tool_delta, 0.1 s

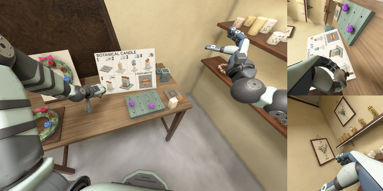R 262 177 396, -50 0 87, 80 -39 46, 81, tips 13 -10 103, 18 89 104, 3 90 105, -11 90 102. L -265 513 430, -36 84 40, -74 0 -67, 29, tips 13 -18 104, 20 -59 105, 5 -59 105, -8 -36 47. Base. Camera 674, 0 77 63, 100 0 0

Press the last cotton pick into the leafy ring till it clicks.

R500500500500500500500 L480552510497500496485t501483496i499509498m500508498r500500500 B500500500
